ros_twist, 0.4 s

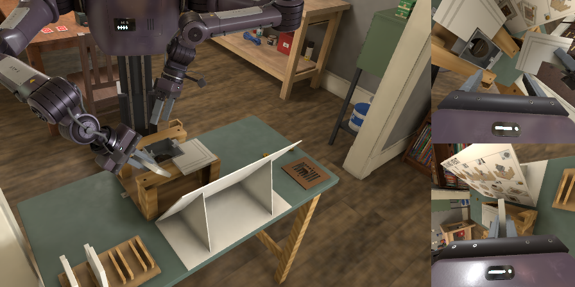R 547 -29 259, -13 66 -74, 44 -63 -64, 11. L 365 35 271, 30 -36 -88, 78 -44 45, 90. Base. Camera 1190 -80 846, -73 27 -62, 28 96 8

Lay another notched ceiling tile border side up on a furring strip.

right_twist: {linear: {x: -0.150, y: 0.087, z: -0.029}, angular: {x: 0.43, y: 0.50, z: 0.31}}
right_gripper: {position: 0.000}
left_twist: {linear: {x: 0.014, y: -0.032, z: -0.030}, angular: {x: -0.04, y: -0.01, z: 0.07}}
left_gripper: {position: 0.090}
cmd_vel: {linear: {x: 0.000, y: 0.000}, angular: {z: 0.000}}
